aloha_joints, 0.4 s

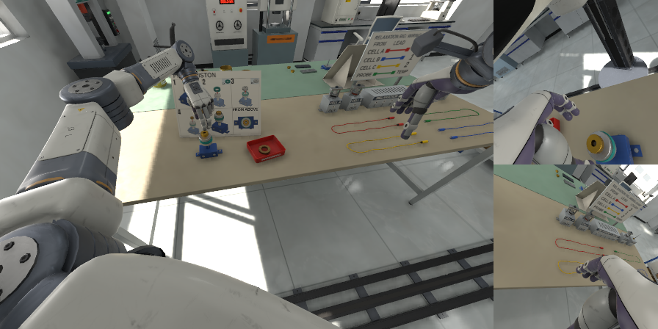R joints 88 42 -57 101 -117 99 -131, 593 -196 1137, 0 0 -100, 100 0 0, 96, tips 15 -12 123, 21 106 124, 4 106 125, -13 107 122, -28 104 102. L joints 94 47 -93 47 124 -111 -116, 567 399 1000, 0 0 -100, 54 84 0, 69, tips 15 -5 125, 23 -88 125, 6 -89 125, -10 -40 66, -21 -39 59. Torso joints 664. Head 22 49. Camera 122 29 1372, 61 25 -75, 37 -93 0
[1.643, 0.816, -1.615, 0.817, 2.172, -1.937, -2.017, 0.72, 0.015, -0.005, 0.125, 0.023, -0.088, 0.125, 0.006, -0.089, 0.125, -0.010, -0.040, 0.066, -0.021, -0.039, 0.059, 1.536, 0.725, -0.999, 1.760, -2.043, 1.728, -2.290, 1.00, 0.015, -0.012, 0.123, 0.021, 0.106, 0.124, 0.004, 0.106, 0.125, -0.013, 0.107, 0.122, -0.028, 0.104, 0.102, 0.664, 0.383, 0.852]

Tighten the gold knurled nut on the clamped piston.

[1.726, 1.089, -1.532, 1.274, 2.244, -1.757, -1.498, 0.73, 0.015, -0.004, 0.124, 0.023, -0.089, 0.125, 0.006, -0.089, 0.125, -0.010, -0.041, 0.066, -0.021, -0.039, 0.059, 1.537, 0.725, -0.999, 1.760, -2.043, 1.729, -2.290, 1.00, 0.015, -0.012, 0.123, 0.021, 0.106, 0.124, 0.004, 0.106, 0.125, -0.013, 0.107, 0.122, -0.028, 0.104, 0.102, 0.664, 0.383, 0.852]
